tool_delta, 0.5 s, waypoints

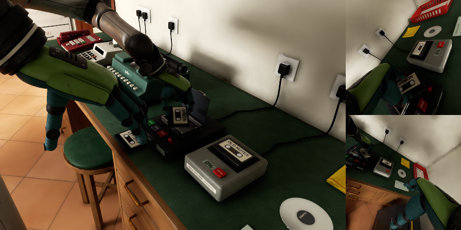R -104 222 289, 0 100 0, 95 0 33, 96, tips 15 -12 123, 21 106 124, 4 106 125, -13 107 122, -28 104 102. L 22 422 673, 2 100 -3, -100 2 -4, 29, tips 15 -17 124, 15 -77 126, 7 -45 63, -10 -42 56, -22 -42 51. Camera 548, 1 54 84, 100 -2 0

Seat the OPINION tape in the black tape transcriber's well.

R500500500500500500500 L452485519502502437484t501487498i502514498m500501500r500500500l500500500
